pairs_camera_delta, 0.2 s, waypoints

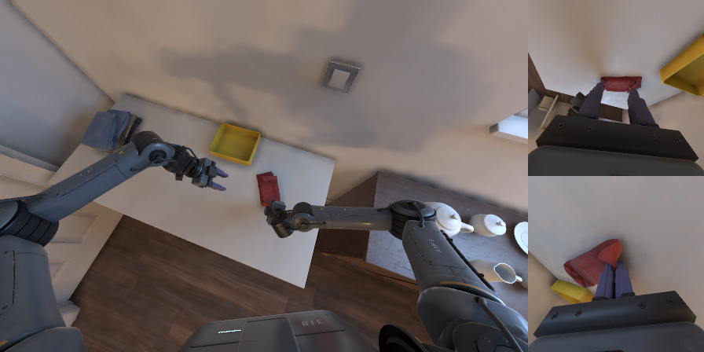R 35 136 807, -14 -14 98, -29 95 10, 8. L -164 24 699, 50 36 79, 9 -93 36, 45. Base. Head -5 69. Camera 825, 0 -36 -93

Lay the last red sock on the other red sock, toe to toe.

R: position x=-1 y=-2 z=-4 rotation rx=-0.8 ry=-0.1 rz=-0.2 grip=-1 | L: rotation rx=-0.1 ry=-0.1 rz=-0.1 | base forward=+0 left=+0 turn_left=+0.0
